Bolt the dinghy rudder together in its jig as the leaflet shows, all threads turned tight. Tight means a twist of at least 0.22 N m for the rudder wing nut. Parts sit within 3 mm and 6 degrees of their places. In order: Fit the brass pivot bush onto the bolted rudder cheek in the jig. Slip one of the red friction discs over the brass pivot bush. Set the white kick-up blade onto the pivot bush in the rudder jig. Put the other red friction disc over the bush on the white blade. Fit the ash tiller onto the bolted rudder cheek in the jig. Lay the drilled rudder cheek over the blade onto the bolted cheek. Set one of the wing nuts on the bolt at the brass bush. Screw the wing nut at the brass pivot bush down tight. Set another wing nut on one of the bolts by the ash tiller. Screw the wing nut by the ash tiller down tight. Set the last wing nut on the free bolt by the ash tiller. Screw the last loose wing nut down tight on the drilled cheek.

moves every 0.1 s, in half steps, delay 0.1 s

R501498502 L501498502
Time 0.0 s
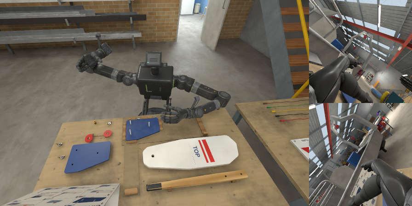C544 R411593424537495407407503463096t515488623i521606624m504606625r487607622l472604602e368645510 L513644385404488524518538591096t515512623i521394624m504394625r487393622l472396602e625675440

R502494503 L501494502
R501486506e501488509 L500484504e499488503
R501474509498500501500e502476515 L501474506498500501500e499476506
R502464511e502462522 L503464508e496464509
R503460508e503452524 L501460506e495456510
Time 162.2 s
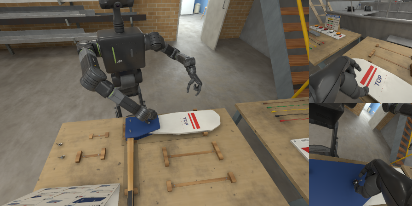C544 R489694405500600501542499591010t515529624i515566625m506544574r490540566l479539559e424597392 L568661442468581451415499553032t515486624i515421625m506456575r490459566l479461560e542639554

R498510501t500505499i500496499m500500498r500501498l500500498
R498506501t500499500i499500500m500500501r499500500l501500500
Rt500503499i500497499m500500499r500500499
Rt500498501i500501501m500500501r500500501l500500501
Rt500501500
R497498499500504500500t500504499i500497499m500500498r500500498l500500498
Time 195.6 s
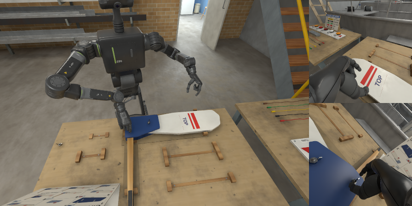C544 R455688387501600500545500411019t529524623i514573625m506544574r490540566l479539560e374602388 L568661442468581451415499553032t515486624i515421625m506456575r490459566l479461560e542639554

R389500484502514499500
R386502484500514500500t495499500i500499500e388504546
R389502484500514500500e388502555
R391502483500514500500e390508569
R389504484501514502500
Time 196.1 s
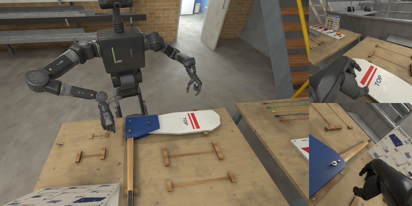C544 R427688384501600500534500406021t515522624i515572626m506544574r490540566l479539560e345602400 L567661442468581451415499553032t515486624i515421625m506456575r490459566l479461560e542639554

R388504483501514502500
R391502483500514500500e417492582
R391500483500516500500e425494587
R391502483500516500500e434484583
R391502483500514500500e446482580
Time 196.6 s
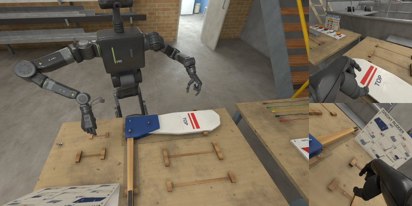C544 R398689380501600501522500402021t515522624i515572626m506544574r490540566l479539560e324600422 L567661442468581451415499553032t515486624i515421625m506456575r490459566l479461560e542639554

R392502482499514503500
R390502482501514502500
R392502482500514500500
R391504483500514500500
R393508484499514503500
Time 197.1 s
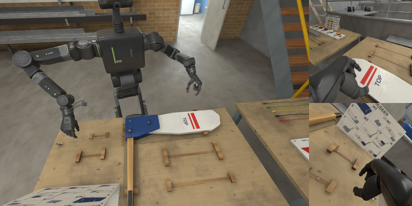C544 R369689376500600500509500400021t515522624i515572626m506544574r490540566l479539560e314596441 L567661442468581451415499553032t515486624i515421625m506456575r490459566l479461560e542639554

R395516483499514503500
R406530485
R416542486500504500500
R434546489
R453540492
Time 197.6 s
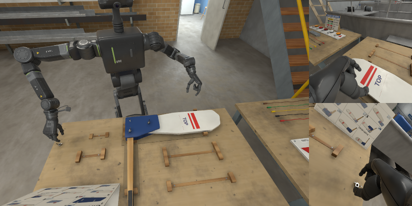C544 R344697372500600500502500400021t515522624i515572626m506544574r490540566l479539560e313595444 L567661442468581451415499553032t515486624i515421625m506456575r490459566l479461560e542639554

R474522495
hold
R502500499
hold
hold
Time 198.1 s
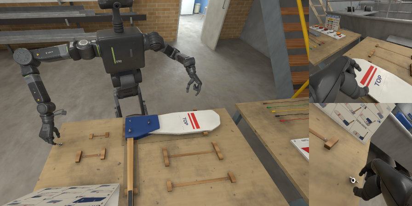C544 R340701371500600500502500400021t515522624i515572626m506544574r490540566l479539560e314596442 L567661442468581451415499553032t515486624i515421625m506456575r490459566l479461560e542639554

hold
hold
R503498498
R506498499
hold
R502498499
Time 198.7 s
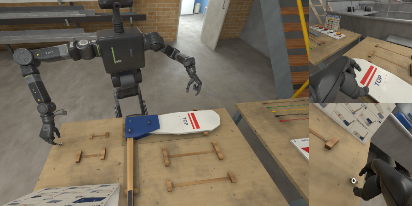C544 R340701371500600500502500400021t515522624i515572626m506544574r490540566l479539560e314596442 L567661442468581451415499553032t515486624i515421625m506456575r490459566l479461560e542639554

hold
hold
R500520493500498500500
R500542486
R504548488
R503540493
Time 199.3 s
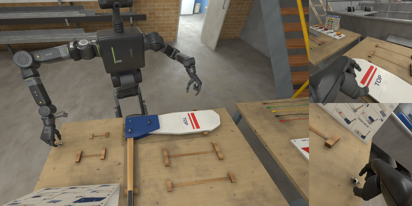C544 R340708369500600500503500400021t515522624i515572626m506544574r490540566l479539560e316598436 L567661442468581451415499553032t515486624i515421625m506456575r490459566l479461560e542639554

R502522499
hold
R501498502500498500500
hold
hold
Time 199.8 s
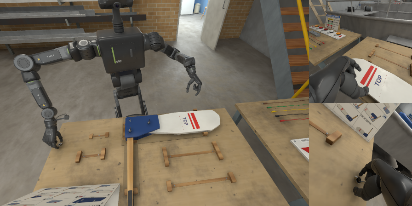C544 R340711370500600500503500400021t515522624i515572626m506544574r490540566l479539560e317599434 L567661442468581451415499553032t515486624i515421625m506456575r490459566l479461560e542639554

R501500494t500503500i500497500
Rt500505500i500494500
R502498496
Rt500504500i500494500
Rt500504500i500494500
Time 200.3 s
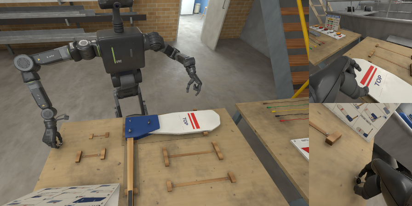C544 R340711369500600500503500400013t515526624i515566626m506544574r490540566l479539560e317599433 L567661442468581451415499553032t515486624i515421625m506456575r490459566l479461560e542639554

Rt500504500i501494500
Rt500504500i501494500
R502496499t500504500i501494500
R504476500t500501500i500497499
R510452501t500505498i500493497m500500498r500500498l500500498
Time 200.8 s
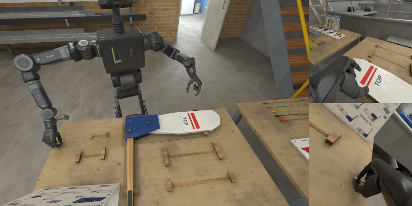C544 R340709369500600500503500400007t515530625i516561626m506544574r490540566l479539560e317599435 L567661442468581451415499553032t515486624i515421625m506456575r490459566l479461560e542639554

R531434509500498500500m500500497r500500497
R556428517500494500500t501507499i501495499m500500497l501500497
R573426523502492499500m500500497r500500497
R582432526502492499500m500500497l500501498
R591450528500492500500m500500497r500501498
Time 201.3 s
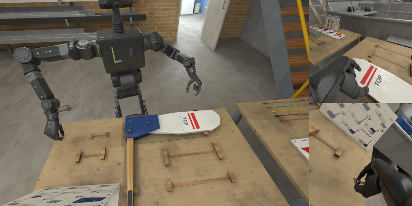C544 R354691374500600500508500400006t515530625i516560626m506544570r490540562l479540556e313595446 L567661442468581451415499553032t515486624i515421625m506456575r490459566l479461560e542639554

R599466530500490500500
R603482533500490500500i501493498r500501499l500500499
R606494533500490500500t500506498m500500499r500501499
R607500535502490499500
R604500534502490499500m500500499r500500499l501500499
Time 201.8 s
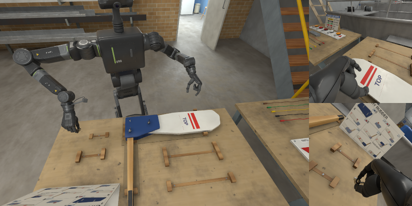C544 R380687383500600500516500401006t515530625i516560626m507544568r490542560l478540555e316597437 L567661442468581451415499553032t515486624i515421625m506456575r490459566l479461560e542639554

R604498534500488500500m500500499
R607500535500490500500
R606500533502490499500
R606500531502490499500
R605498529500490500500
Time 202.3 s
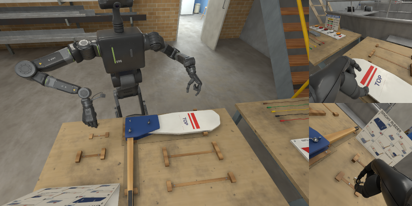C544 R408687392501600500525500403006t515530624i516560626m507544567r490541560l479540554e329606416 L567661442468581451415499553032t515486624i515421625m506456575r490459566l479461560e542639554

R605500529501490502500t501505499i500495499
R604500534500490500500
R603500540500490500500m500500501l500500501
R601500541500490500500i501494498e609544444
R600498536500490500500e614536453
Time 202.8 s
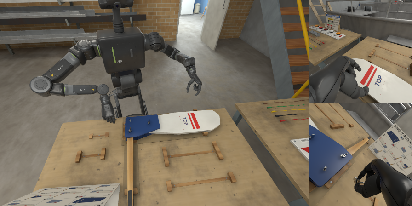C544 R435687402500600500534500406007t515530624i515560626m507544568r490541560l479540555e354618399 L567661442468581451415499553032t515486624i515421625m506456575r490459566l479461560e542640554

R594498531500490500500e605532465
R581500528502492499500e591528479
R562508520500494500500
R542510514500496500500
R523508507
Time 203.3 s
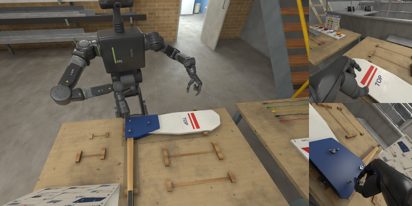C544 R454688409500600500540500408007t515530625i516560626m507544568r490541560l479540555e376625393 L568661442468581451415499553032t515486624i515421625m506456575r490459566l479461560e542639554

hold
hold
hold
hold
R497500499
R494500499
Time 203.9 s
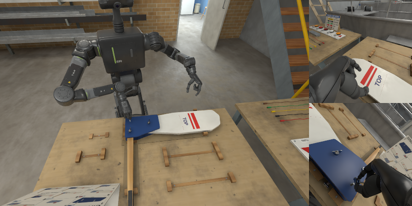C544 R455688409500600500540500408007t515530625i516560626m507544568r490541560l479540555e377626393 L567661442468581451415499553032t515486624i515421625m506456575r490459566l479461560e542639554

hold
hold
hold
R499500498
R499504498
R497508499
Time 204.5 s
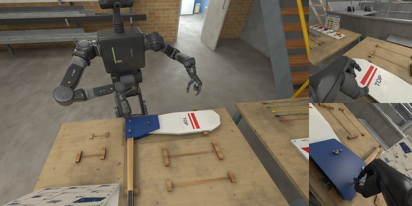C544 R455689409500600500540500408007t515530625i516560626m507544568r490541560l479540555e376626394 L567661442468581451415499553032t515486624i515421625m506456575r490459566l479461560e542639554

R497512499
R497512499
R499510498
R501510497
R499510498
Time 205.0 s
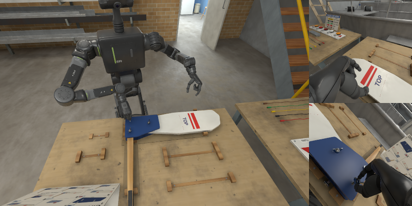C544 R454692409500600500540500408007t515530625i516560626m507544568r490541560l479540555e376628394 L567661442468581451415499553032t515486624i515421625m506456575r490459566l479461560e542639554

R499512498
R499512498
R499510498
R499510498e503500498
R499510498
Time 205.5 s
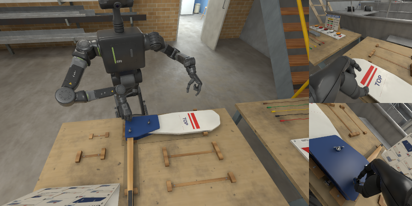C544 R454695409500600500540500408007t515530625i516560626m507544568r490541560l479540555e376629395 L567661442468581451415499553032t515486624i515421625m506456575r490459566l479461560e542639554

R499510498
R499510498
hold
hold
hold
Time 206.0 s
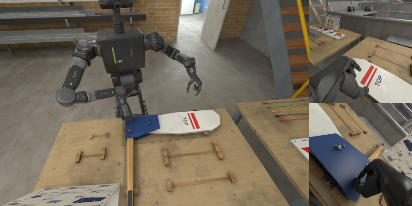C544 R454697409500600500540500408009t515528625i516561626m507544568r490541560l479540555e376630395 L567661442468581451415499553032t515486624i515421625m506456575r490459566l479461560e542640554

Rt500503499i500498499
Rt499500500i500499500
Rt500499500i500501500
Rt500498500i500502500
Rt501498500i500502500
Rt500497500i499503500
Rt500493500i499510500m500500502r500500502l500500502
Rt500490500i500513500r500500503l500499503
Rt500493500i500511500m500500502r500500503
R497500499m500500502l501499502
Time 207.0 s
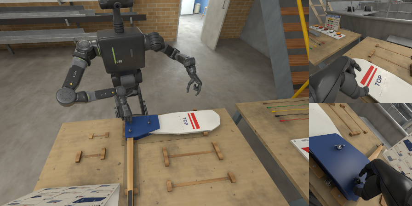C544 R454697409500600500540500408025t515519625i515574626m507544570r490541563l478539557e376630395 L567661442468581451415499553032t515486624i515421625m506456575r490459566l479461560e542640554

Rm500499504r500500502
Rl500500502
Rr500500502
Rr500499501l500500501
Rr500499501
hold
Re492512510
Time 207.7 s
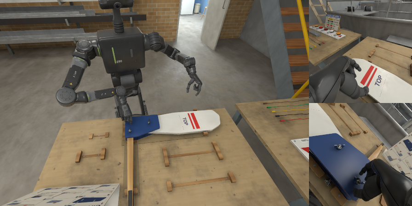C544 R454697409500600500540500408026t515518625i515576626m507543574r490540566l479539560e376630395 L567661442468581451415499553032t515486624i515421625m506456575r490459566l479461560e542640554

Re476536526
R499500498e467556542
Re468562551
Re472562553
Re475560558
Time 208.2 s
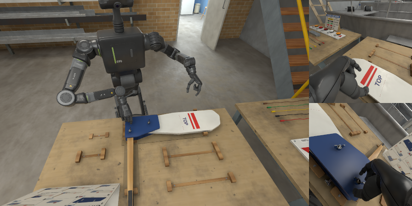C544 R454697409500600501540501408026t515518625i515576626m507543574r490540566l479539560e370642405 L567661442468581451415499553032t515486624i515421625m506456575r490459566l479461560e542639554

Re479558560
Re482554563
Re487554567
Re491552569
Re498550572
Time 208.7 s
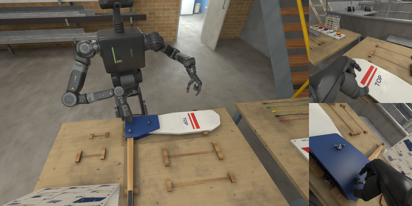C544 R454697409500600501540501408026t515518625i515576626m507543574r490540566l479539560e366656422 L567661442468581451415499553032t515486624i515421625m506456575r490459566l479461560e542639554

Re502548574
Re506544578
R502500499e511542582
Re517538584
R499500498e519534580
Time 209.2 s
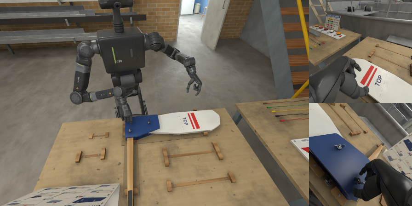C544 R455697409500600501540501408026t515518625i515576626m507543574r490540566l479539560e368667442 L567661443468581451415499553032t515486624i515421625m506456575r490459566l479461560e542639554

R495496503e513522555
R495490510e502508527
R496488512e497502511
R493490511500498500500
R478494507500490500500
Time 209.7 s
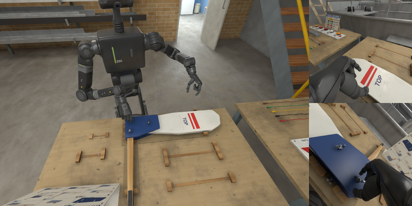C544 R454695412500600500540500408026t515518625i515576626m507543574r490540566l479539560e369670450 L567661442468581451415499553032t515486624i515421625m506456575r490459566l479461560e542639554

R463498502499480498500
R458500508499476498500
R462500519500476500500
R479500530501476502500
R493500535500476500500i500496500
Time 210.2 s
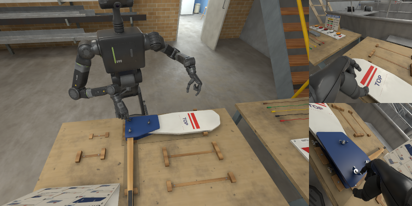C544 R445695415500600499555499417028t515518625i515579626m507543574r490540566l479539560e355664449 L567661442468581451415499553032t515486624i515421625m506456575r490459566l479461560e542639554

R510500531502476499500i500495499
R523502521502476499500i501495499
R531500504500474500500i501496499
R534500491500474500500i501498500
R528500473502476499500
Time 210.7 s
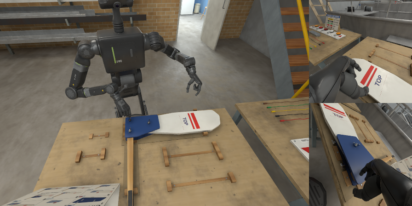C544 R450695420500600499572499431025t515518625i515572625m507543574r490540566l479539560e355663445 L567661443468581451415499553032t515486624i515421625m506456575r490459566l479461560e542639554

R519500462502476499500i501502501
R502500454500476500500i500504501
R488502454500476500500i500505501
R472502459500476500500i499506501
R460500466500478500500i499506501
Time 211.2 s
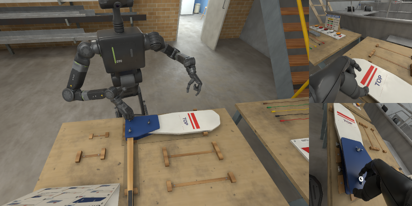C544 R452695412500600500586500449025t515518625i516572625m507543574r490540566l479539560e352657434 L568661443468581451415499553032t515486624i515421625m506456575r490459566l479461560e542639554

R455500481500478500500i499504500
R454500498500478500500i499499499
R465500515500476500500i499496499
R476500526501476502500i499493499
R494500532501476502500i500492500
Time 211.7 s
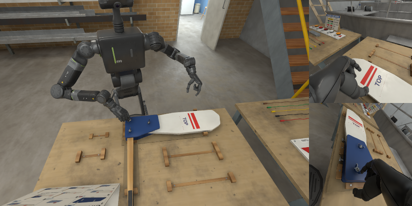C544 R443695411501600499595499468029t515518625i514581625m507543574r490540566l479539560e342647431 L567661442468581451415499553032t515486624i515421625m506456575r490459566l479461560e542639554

R510502531500476500500i501492500
R526502519502474499500i502495500
R535500507502474499500
R538498488500476500500
R532500473501476502500i500503500
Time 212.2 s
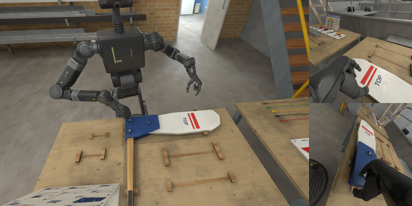C544 R448695416501600500599499489024t515518625i515570625m507543574r490540566l479539560e347648426 L567661442468581451415499553032t515486624i515421625m506456575r490459566l479461560e542639554

R522502460501476502500i500504500
R508502453500476500500i500506501
R491500451500476500500
R477498455500478500500i499505501
R466500467500478500500i498502500
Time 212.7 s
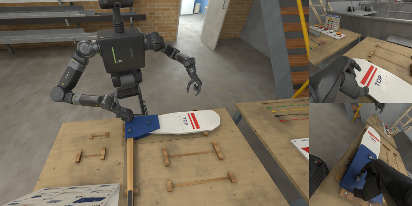C544 R451696407500600500599500512027t515518625i516577626m507543574r490540566l479539560e351644417 L568661443468581451415499553032t515486624i515421625m506456575r490459566l479461560e542639554

R463500483500478500500
R471500492500486500500i499496499
Ri500493499
Ri501492499
Ri501493500
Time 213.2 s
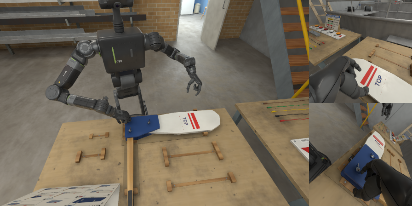C544 R446695404501600500597499524028t515518625i514580625m507543574r490540566l479539560e348641416 L567661442468581451415499553032t515486624i515421625m506456575r490459566l479461560e542639554

Ri501493500
Ri501494500
R487502506500492500500i501494500
R476502515500484500500
R479502523501478502500
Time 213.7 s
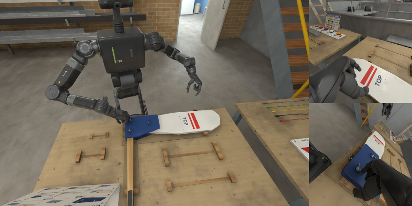C544 R444696405500600500596500527026t515518625i514574625m507543574r490540566l479539560e347640417 L567661442468581451415499553032t515486624i515421625m506456575r490459566l479461560e542639554

R493500530501476502500i501498500
R512500530500474500500
R528500525500474500500i501502500
R540498508500476500500i501504500
R545498493500476500500i500506500
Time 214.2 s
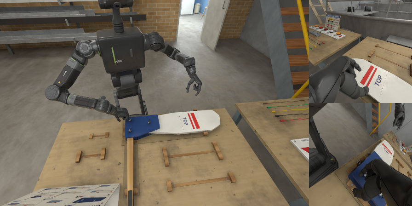C544 R445696412500600500588500547023t515518625i516569625m507543574r490540566l479539560e352642414 L567661442468581451415499553032t515486624i515421625m506456575r490459566l479461560e542639554

R541500475500476500500i499507500
R533500463500476500500i499506500
R517500456500480500500i499506500
R502498454500484500500
R484498458500490500500i498501500
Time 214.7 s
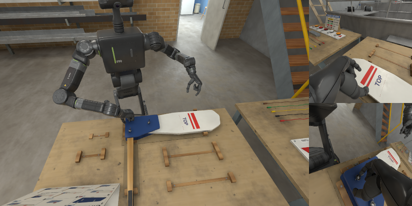C544 R453696405499600500577500564028t515518625i516578625m507543574r490540566l479539560e364642408 L567661442468581451415499553032t515486624i515421625m506456575r490459566l479461560e542639554

R471498469
R460500485i499495501
R458502500i500492501
R463502516i501490500
R472502531i502491500e469492510
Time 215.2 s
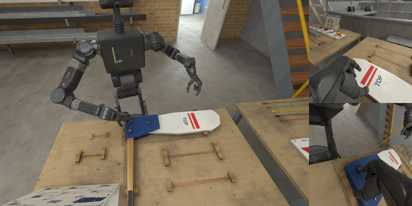C544 R446696401500600500575500566028t515518625i513579626m507543574r490540566l479539560e358640409 L568661442468581451415499553032t515486624i515421625m506456575r490459566l479461560e542639554

R489500540i502494499
R505500539
R523500530i501501500
R534502517
R539500499i500505501
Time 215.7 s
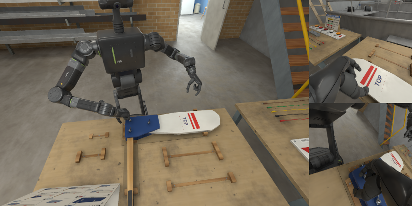C544 R446696410499600500575501566023t515518625i516569625m507543574r490540566l479539560e358641410 L567661442468581451415499553032t515486624i515421625m506456575r490459566l479461560e542640554

R537500484i500506501
R526500470i499507501
R513500461i499506500
R497500457
R482500459i499500499
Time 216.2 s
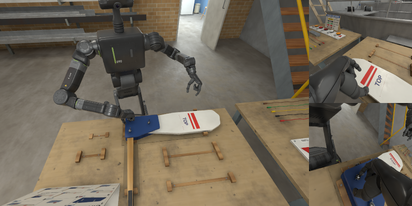C544 R453696405499600500575500567028t515518625i516578626m507543574r490540566l479539560e364642407 L567661443468581451415499553032t515486624i515421625m506456575r490459566l479461560e542640554

R468500471
R460500485i499495500
R459500502i499493500
R464500518i500491500
R475500520i502491500
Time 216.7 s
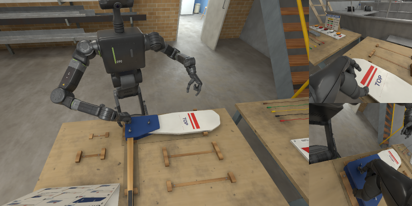C544 R446696401500600500575500566028t515518625i513579625m507543574r490540566l479539560e358640409 L568661442468581451415499553032t515486624i515421625m506456575r490459566l479461560e542640554

R487500513
R499488506
R506474506
R522472512500498500500i501501500
R534486521500496500500i500503500
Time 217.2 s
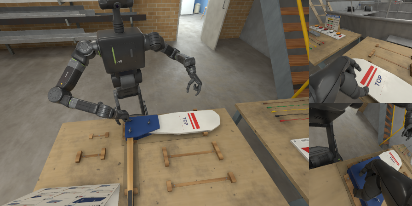C544 R445693404499600500575501566024t515518625i515571625m507543574r490540566l479539560e357639409 L567661442468581451415499553032t515486624i515421625m506456575r490459566l479461560e542640554

R544496525500496500500i500503500
R544498525500496500500
R529498517
R511500507i500501500
hold
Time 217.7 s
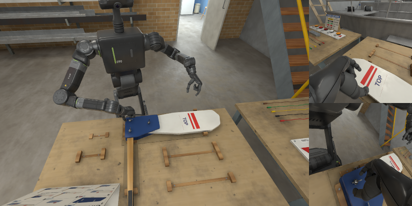C544 R454692410499600499573501569026t515518625i515575625m507543574r490540566l479539560e364642407 L568661442468581451415499553032t515486624i515421625m506456575r490459566l479461560e542640554

hold
R496504498t500502500i500499500
R498510497502500499500t500508500i500493500
R498512497t500512500i500489500
R499512498t500505499i500496499l500500499
